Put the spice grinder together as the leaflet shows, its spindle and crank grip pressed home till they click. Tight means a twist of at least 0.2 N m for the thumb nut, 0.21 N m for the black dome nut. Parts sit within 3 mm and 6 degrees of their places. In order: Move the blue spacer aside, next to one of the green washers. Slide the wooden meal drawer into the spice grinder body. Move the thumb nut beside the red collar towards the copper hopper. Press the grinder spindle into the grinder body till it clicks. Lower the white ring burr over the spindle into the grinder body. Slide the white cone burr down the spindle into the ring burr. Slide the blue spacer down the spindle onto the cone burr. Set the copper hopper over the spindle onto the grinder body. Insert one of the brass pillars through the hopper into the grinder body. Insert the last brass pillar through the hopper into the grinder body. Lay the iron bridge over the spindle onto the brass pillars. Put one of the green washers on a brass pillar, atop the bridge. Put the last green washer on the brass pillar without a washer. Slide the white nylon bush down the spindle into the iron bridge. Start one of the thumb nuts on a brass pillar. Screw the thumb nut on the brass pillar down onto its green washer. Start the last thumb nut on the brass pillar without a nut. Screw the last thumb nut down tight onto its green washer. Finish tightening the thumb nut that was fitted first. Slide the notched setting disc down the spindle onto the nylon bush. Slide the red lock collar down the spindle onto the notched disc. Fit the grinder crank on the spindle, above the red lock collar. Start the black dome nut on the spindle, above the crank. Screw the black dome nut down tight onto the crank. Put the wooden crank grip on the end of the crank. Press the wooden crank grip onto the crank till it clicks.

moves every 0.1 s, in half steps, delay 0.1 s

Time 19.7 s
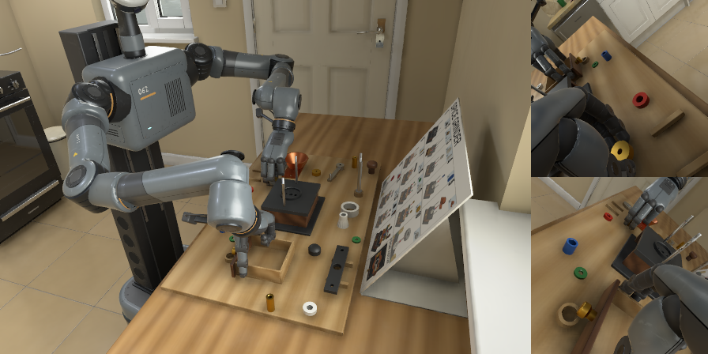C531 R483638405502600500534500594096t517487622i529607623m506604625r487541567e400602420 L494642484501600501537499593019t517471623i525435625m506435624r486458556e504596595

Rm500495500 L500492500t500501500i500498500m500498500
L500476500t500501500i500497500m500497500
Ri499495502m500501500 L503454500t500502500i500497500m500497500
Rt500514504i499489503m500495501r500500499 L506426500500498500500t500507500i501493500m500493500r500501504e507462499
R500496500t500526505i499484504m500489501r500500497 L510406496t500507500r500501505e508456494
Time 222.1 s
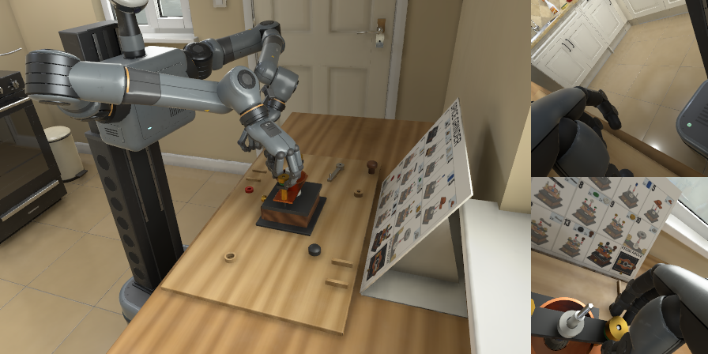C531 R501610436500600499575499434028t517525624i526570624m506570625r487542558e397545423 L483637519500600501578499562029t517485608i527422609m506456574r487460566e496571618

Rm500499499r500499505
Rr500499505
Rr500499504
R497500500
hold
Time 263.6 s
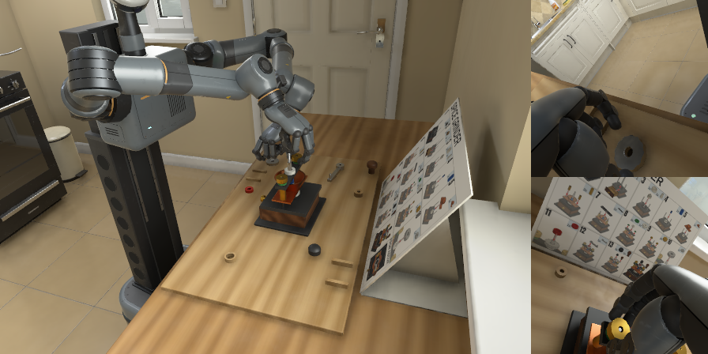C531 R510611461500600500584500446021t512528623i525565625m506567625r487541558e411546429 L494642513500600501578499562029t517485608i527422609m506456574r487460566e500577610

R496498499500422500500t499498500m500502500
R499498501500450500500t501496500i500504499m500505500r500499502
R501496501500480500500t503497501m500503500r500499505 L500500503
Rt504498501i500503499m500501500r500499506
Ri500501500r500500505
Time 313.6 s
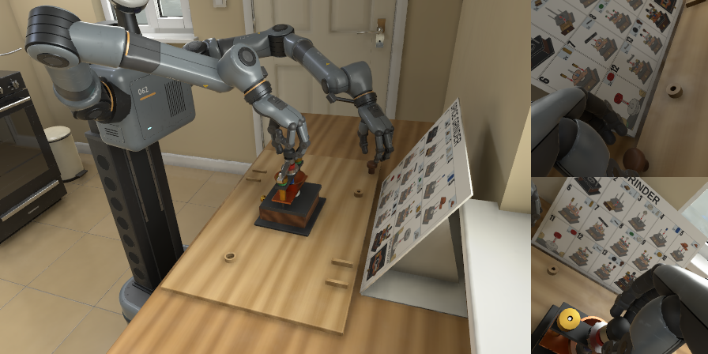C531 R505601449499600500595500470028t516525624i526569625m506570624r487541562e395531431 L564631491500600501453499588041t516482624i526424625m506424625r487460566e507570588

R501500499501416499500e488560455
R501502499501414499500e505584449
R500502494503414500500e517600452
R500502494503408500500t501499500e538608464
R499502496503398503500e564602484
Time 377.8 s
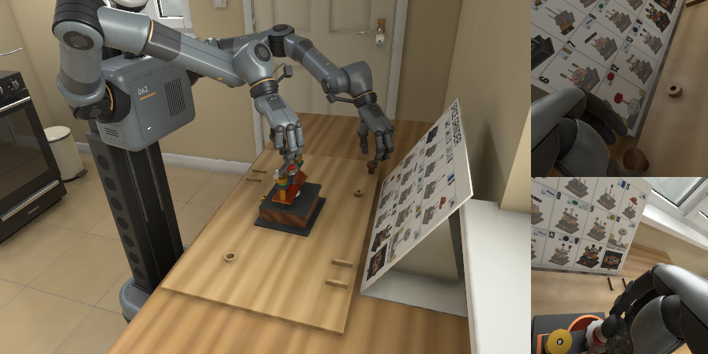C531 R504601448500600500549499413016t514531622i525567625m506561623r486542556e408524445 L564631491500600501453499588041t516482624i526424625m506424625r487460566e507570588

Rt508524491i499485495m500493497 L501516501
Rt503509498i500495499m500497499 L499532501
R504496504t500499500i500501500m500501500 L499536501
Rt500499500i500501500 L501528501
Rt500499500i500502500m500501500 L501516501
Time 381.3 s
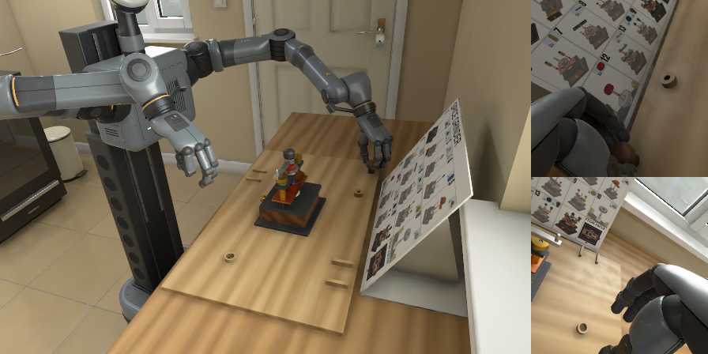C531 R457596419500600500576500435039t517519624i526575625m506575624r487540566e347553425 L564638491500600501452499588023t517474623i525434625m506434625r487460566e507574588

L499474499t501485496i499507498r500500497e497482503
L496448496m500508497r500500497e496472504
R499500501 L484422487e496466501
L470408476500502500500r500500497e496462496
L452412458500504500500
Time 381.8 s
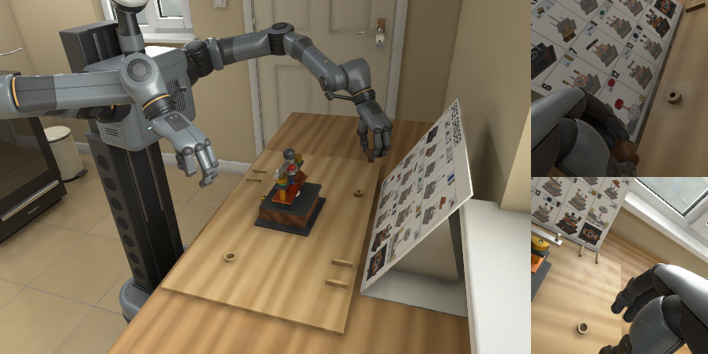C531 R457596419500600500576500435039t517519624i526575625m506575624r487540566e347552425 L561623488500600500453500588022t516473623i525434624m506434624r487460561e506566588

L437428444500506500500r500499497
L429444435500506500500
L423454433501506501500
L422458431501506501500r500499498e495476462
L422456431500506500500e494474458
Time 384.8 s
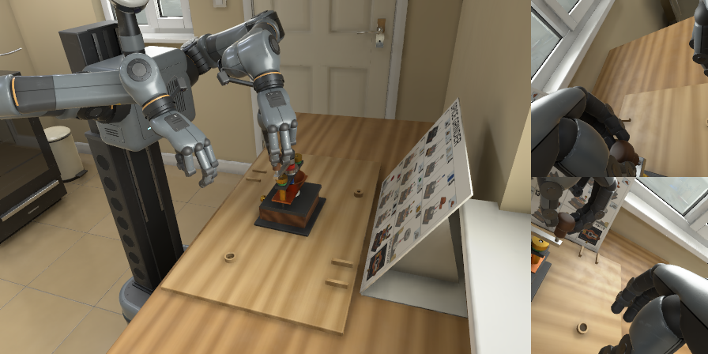C531 R457596419500600500576500435039t517519624i526575625m506575624r487540566e347552425 L496596431500600501468499595022t516473623i525434624m506434624r486458556e495553544

L500512500
L500512500
L499510501
L500506503
hold
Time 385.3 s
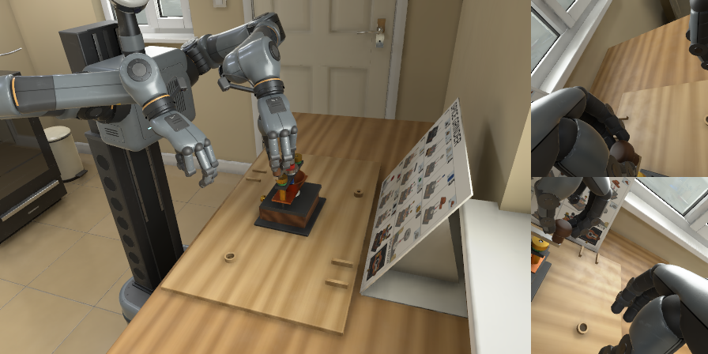C531 R457596419500600500576500435039t517519624i526575625m506575624r487540566e347552425 L496599431500600501468499595022t516473623i525434624m506434624r486458556e495554545

L500500500
hold
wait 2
L500498500t501493499i500504499m500504499
L500496500t500499500i500501500m500501500
Lt500501500i500499500m500499500
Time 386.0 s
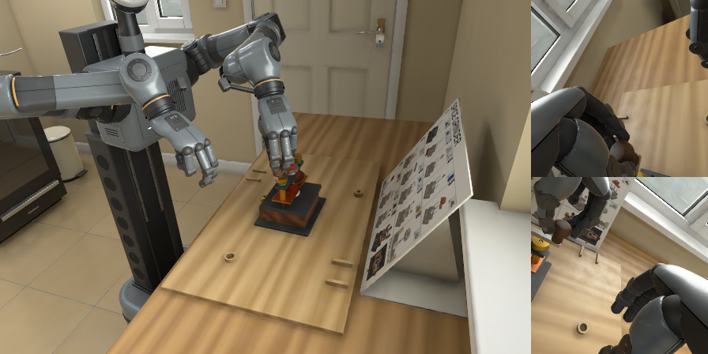C531 R457596419500600500576500435039t517519624i526575625m506575624r487540566e347552425 L496599431500600501468499595023t516473623i525434624m506434625r486458556e495554544

L500496500t500501500i500498500m500498500
L499488501t500502500i500497500m500498500
L499480501t500502500i500497500m500497500
L499476501t500507500i501493500m500492500r500501504
L499478501i501493500r500501505
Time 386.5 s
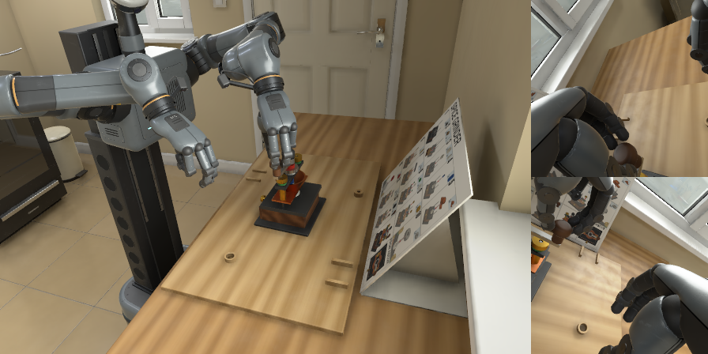C531 R457596419500600500576500435039t517519624i526575625m506575624r487540566e347552425 L496596431501600501468499595029t516476623i526430624m506430625r486458556e495553545

L499486501r500500506
Lr500501506
Lt501501500r500501505
hold
Lt500497500i500502500m500503499r500500502
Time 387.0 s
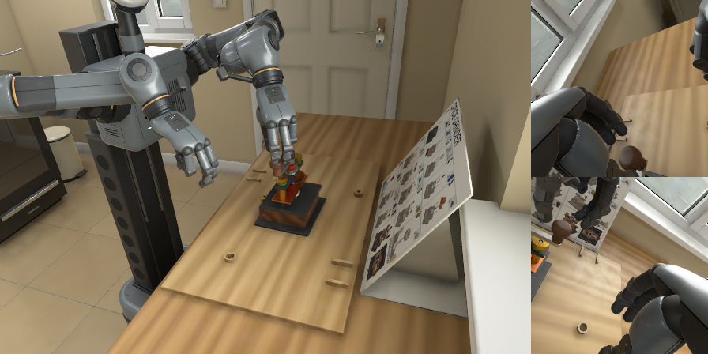C531 R457596419500600500576500435039t517519624i526575625m506575624r487540566e347552425 L496594431500600501468499595041t517482623i526424624m506424625r487460566e495552545

Lt500491500i499508500m500509499
Lt500488500i499511500m500512500
Lt500489500i499512500m500511500
hold
L500498500t501493498i500504499m500503499r500500499
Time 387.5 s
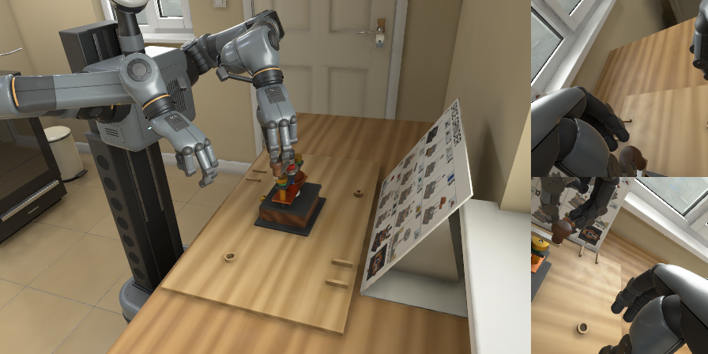C531 R457596419500600500576500435039t517519624i526575625m506575624r487540566e347552425 L496594431500600501468499595017t517470623i525436625m506437624r487460567e495552545

Lt500501500i500502500m500501500r500501500
Lt500498500i500502500m500503500r500501500
Lt500500501r500500501
Lt500498500m500501500r500499500
Lt501486496i499508498m500506498r500499498
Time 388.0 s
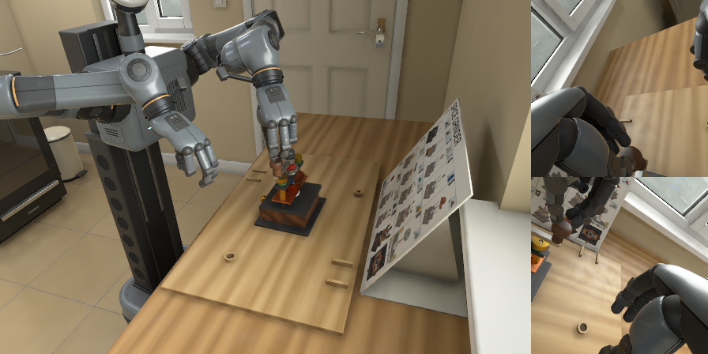C531 R457596419500600500576500435039t517519624i526575625m506575624r487540566e347552425 L496594431500600501468499595009t517466623i525440624m506441624r487460567e495552544

Lt500499500i500501500m500500501r500500499
L500502500t500496499i500501499m500502499
L500508500t499506502i500496501m500498501r500500501
L500514500r500500501
L500516500m500498501
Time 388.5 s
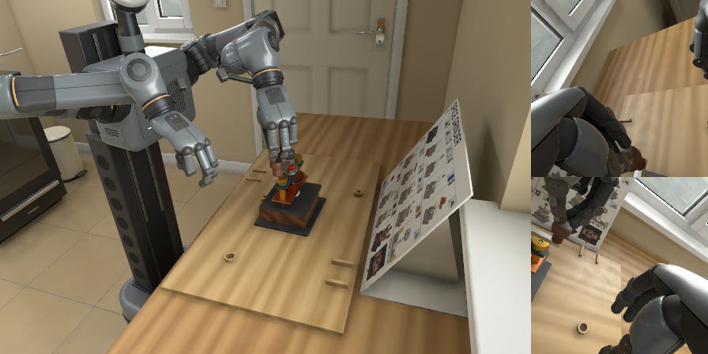C531 R457596419500600500576500435039t517519624i526575625m506575624r487540566e347552425 L496595431501600501468499595005t517464623i525441624m506442624r487460566e495553544

L500518500e501500501
L501522501500500500500
L500526503m500497502
L500528503m500496503
L501526501m500495504
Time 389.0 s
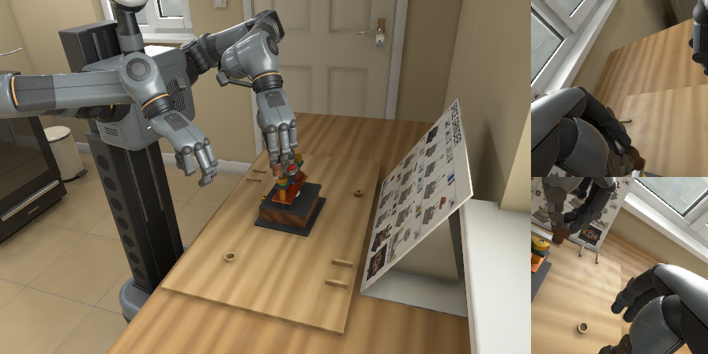C531 R457596419500600500576500435039t517519624i526575625m506575624r487540566e347552425 L496596431502600500469501595006t516465623i525441624m506444622r487460567e495552545

L501524501m500494505
Lm500493505
L501516501t501501500m500492505
L501508501m500492506
L501500501m500491506
L503492500m500491506
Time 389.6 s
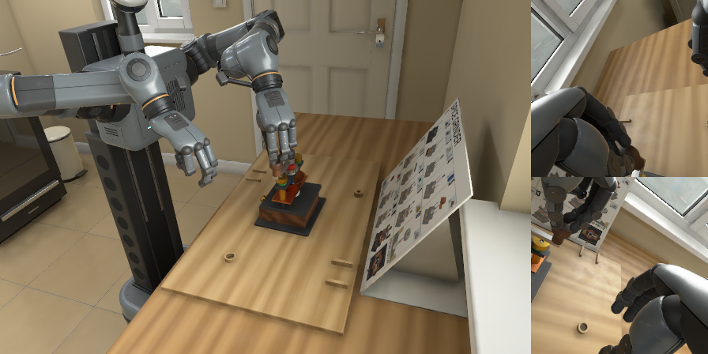C531 R457596419500600500576500435039t517519624i526575625m506575624r487540566e347552425 L496595431501600500468500595007t517466623i525441624m506443624r487460567e495552545

L503494500t500499500m500491505
Lm500496501
L500498500m500504497
Lm500505496
Lm500504497
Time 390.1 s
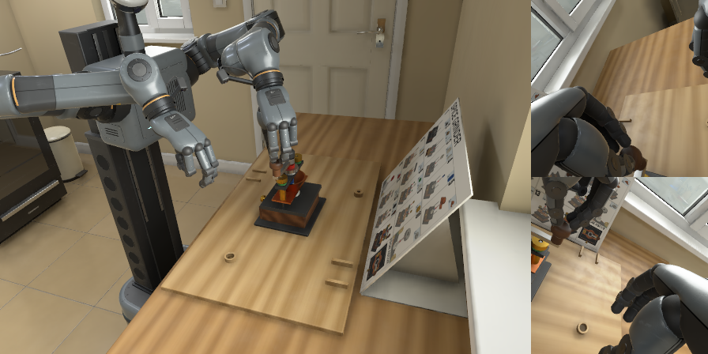C531 R457596419500600500576500435039t517519624i526575625m506575624r487540566e347552425 L496595431501600501468499595009t517465623i525441624m506439626r487460567e495552545

Lm500502499
Lt499507500i501494500m500495500
Lt499512500i501488500m500489500
Lt500516500i501484500m500485500
hold
Lm500494500
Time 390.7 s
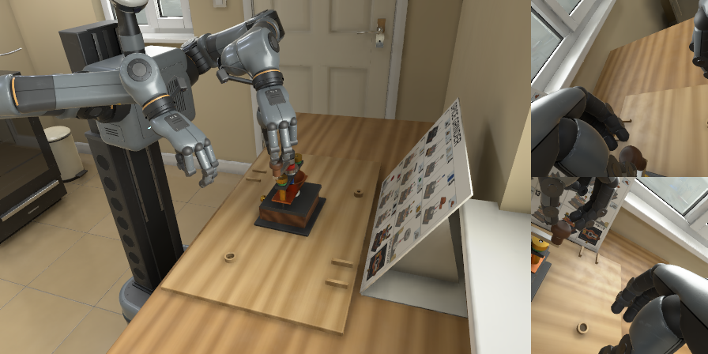C531 R457596419500600500576500435039t517519624i526575625m506575624r487540566e347552425 L496595431501600501468499595034t517478623i526427624m506428625r487460567e495552545

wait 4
L499498501
hold
hold
L500500500
L500502500
L500504500
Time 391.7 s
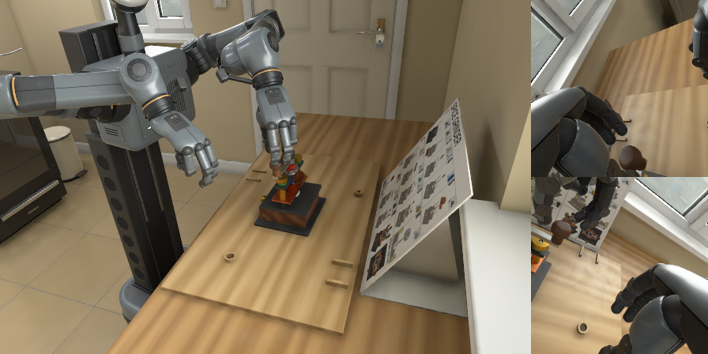C531 R457596419500600500576500435039t517519624i526575625m506575624r487540566e347552425 L496594431501600501468499595042t517482623i526424624m506424625r487460567e495552545

L500506500
L500510500
L501512501
L501514501
L501514501
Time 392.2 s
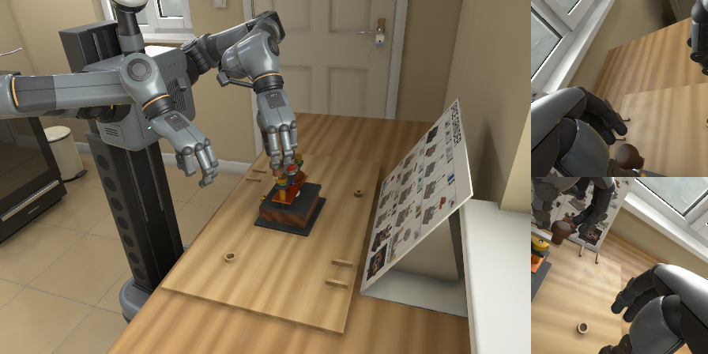C531 R457596419500600500576500435039t517519624i526575625m506575624r487540566e347552425 L496597431501600501468499595042t517482623i526424624m506424625r487460567e495553545

L500514500
L500514500
L500512500
hold
hold
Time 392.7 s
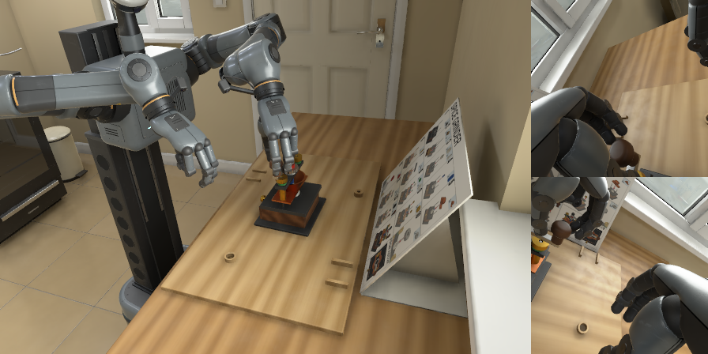C531 R457596419500600500576500435039t517519624i526575625m506575624r487540566e347552425 L496600431501600501468499595042t517482623i526424624m506424625r487460567e496554545

hold
Lt500495500i500504500m500505500
hold
Lt500495500i500504500m500505500
Lt500496500i500504500m500505500
Lt500497500i500504500m500505500
Lt500497500i500504500m500505500
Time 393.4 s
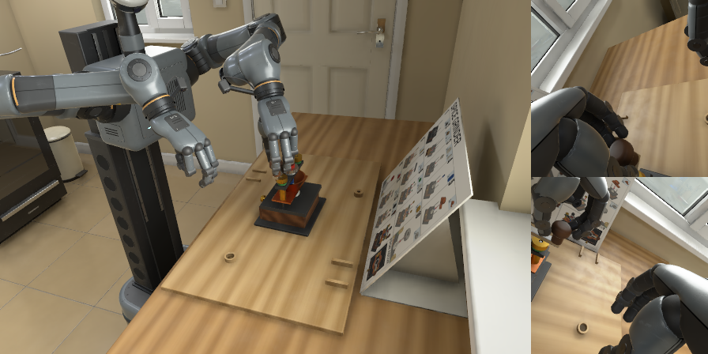C531 R457596419500600500576500435039t517519624i526575625m506575624r487540566e347552425 L496600431501600501468499595029t517476623i526429624m506431625r487460567e496554545

Lt500497500i500504500m500505500
Lt500496500i500504500m500500499
Lt500501500i500504500m500499499
Lt500497499i500501500m500504499
Lt500490498i500503499m500508499r500500498
Lt501487497i500505498m500509498r500500497
hold
L499498501t501487497i500506499m500508497r500500497
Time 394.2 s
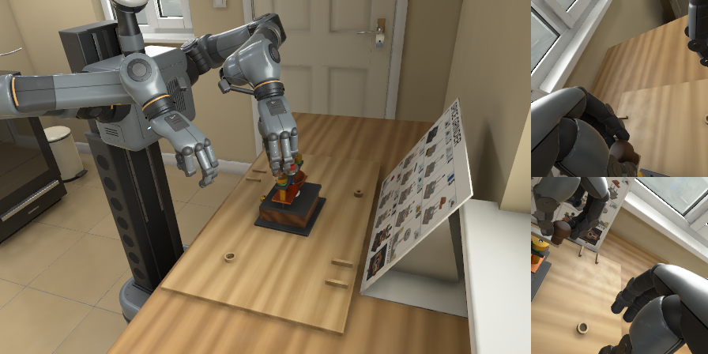C531 R457596419500600500576500435039t517519624i526575625m506575624r487540566e347552425 L496600431501600501468499595023t517473623i525434624m506435625r487460565e496554545

L499496501r500500497
L500494500t501487497r500500497
L500492500m500509497r500500497
Lt501484496i499507498r500500497
L499494501t502482495i499508498m500510496
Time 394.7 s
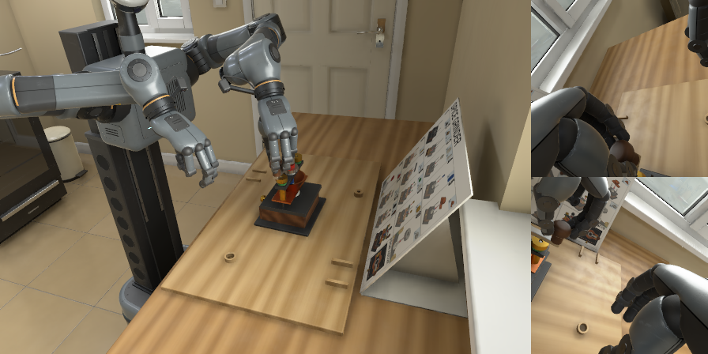C531 R457596419500600500576500435039t517519624i526575625m506575624r487540566e347552425 L496600431501600501468499595022t517473623i525434625m506435625r487460560e496554545

Lr500499498
hold
Lt501491498i500504499m500505498
L499496501t499500500i500500499m500501500r500501501
Lt500501500i500499500m500499500
L499498501t500501500i500498500m500498500
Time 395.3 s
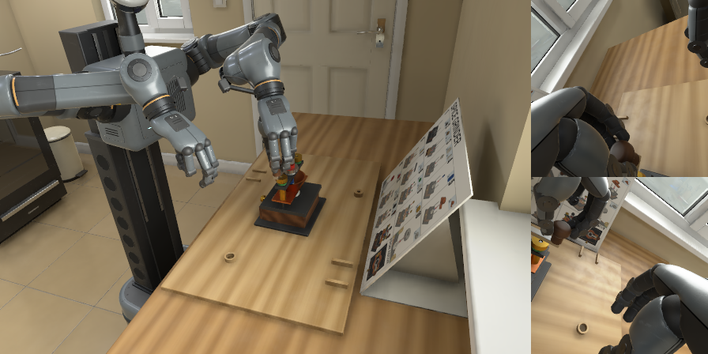C531 R457596419500600500576500435039t517519624i526575625m506575624r487540566e347552425 L496599431501600501468500595025t517475624i525434624m506434626r487460558e496554545

Lt500502499i500498500m500498499
Lt500503500i500497500m500498500
L500488500t500508500i501492500m500491499r500500503
L500464500t500506500r500500505e492480500
L499434501r500500506e486468497
L499408501m500498500e482464496
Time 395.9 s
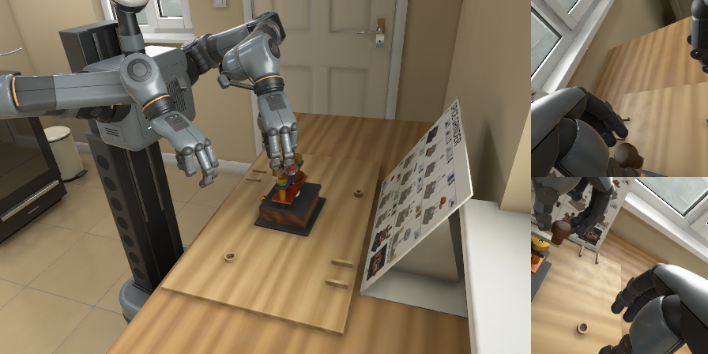C531 R457596419500600500576500435039t517519624i526575625m506575624r487540566e347552425 L496596431501600501468499595039t517481624i526426625m506425625r487460561e495552545

L500404500r500500503e480468492
L500422500499500501500e482474493
L500452500m500501500
L503478500
hold
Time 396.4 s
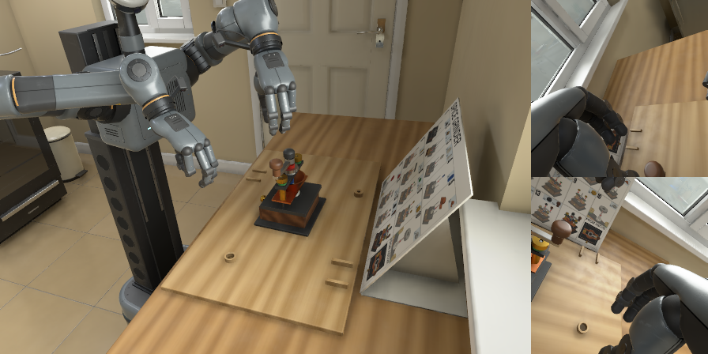C531 R457596419500600500576500435039t517519624i526575625m506575624r487540566e347553425 L496575431500600500468500595042t516482623i526424625m506424624r487460566e490545543

L500500500
hold
hold
hold
hold
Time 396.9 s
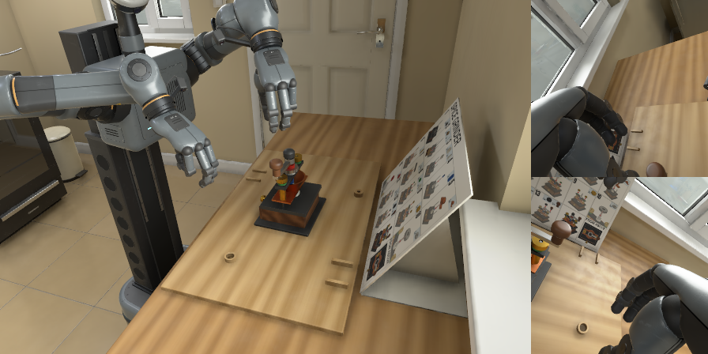C531 R457596419500600500576500435039t517519624i526575625m506575624r487540566e347553425 L496575430500600500468500595041t516482623i526424625m506424624r487460566e490545543

hold
hold
hold
hold
hold
